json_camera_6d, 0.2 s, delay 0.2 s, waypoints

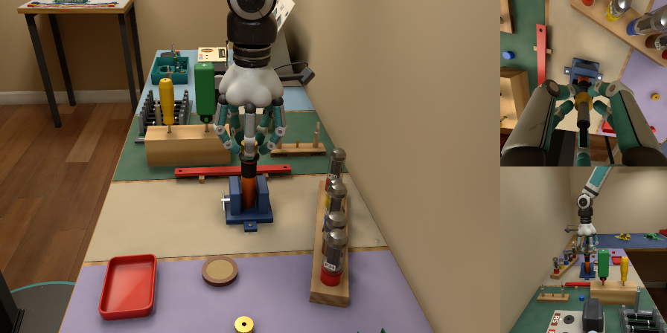R 0 -40 719, -2 84 54, -60 42 -68, 34, tips 0 -25 147, 24 -7 146, 15 20 146, -15 20 147, -24 -8 147. Base. Camera 506, 2 -84 -54
{"arm": {"position": [0.000, -0.040, 0.719], "rotation": [0.798, 0.337, -0.499, -0.602, 0.420, -0.679], "gripper": 0.034, "thumb": [0.000, -0.025, 0.147], "index": [0.024, -0.007, 0.146], "middle": [0.015, 0.020, 0.146], "ring": [-0.015, 0.020, 0.147], "little": [-0.024, -0.008, 0.147]}, "base": [0.000, 0.000, 0.000]}

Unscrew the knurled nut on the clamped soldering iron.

{"arm": {"position": [0.000, -0.039, 0.718], "rotation": [0.135, 0.537, -0.833, -0.991, 0.055, -0.125], "gripper": 0.033, "thumb": [0.000, -0.025, 0.147], "index": [0.023, -0.008, 0.146], "middle": [0.014, 0.020, 0.147], "ring": [-0.015, 0.020, 0.147], "little": [-0.024, -0.008, 0.147]}, "base": [-0.001, 0.000, 0.000]}
